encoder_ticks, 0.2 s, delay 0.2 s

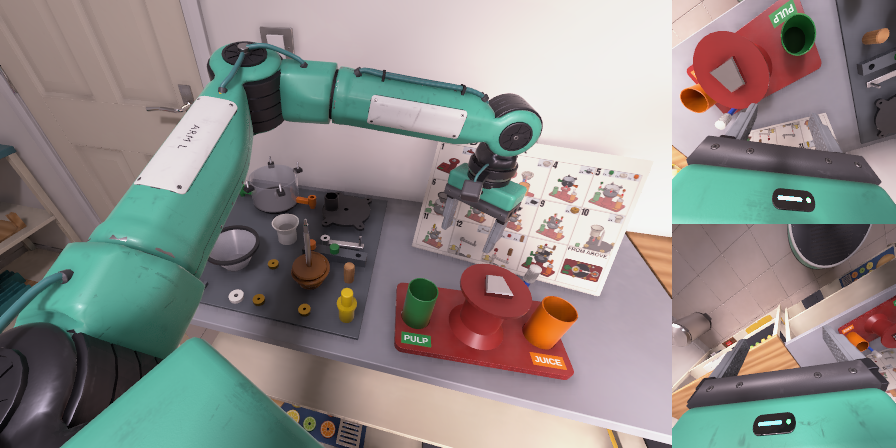R joints 7 117 24 121 -50 100 -141, 361 -390 381, 0 0 -100, 0 100 0, 110. L joints 109 28 -105 93 106 -83 49, 609 100 185, 0 0 -100, 23 97 0, 76. Torso joints 545. Base. Head 36 40. Camera 123 48 565, 62 45 -64, 59 -81 0
2130,3377,2320,3424,1475,3185,440,110,3283,2362,851,3106,3253,1108,2608,76,545,0,0,2048,2459,2503

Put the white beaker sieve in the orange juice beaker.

2130,3377,2319,3425,1475,3185,440,110,3286,2519,823,3168,3221,1098,2467,76,545,0,0,2048,2458,2503
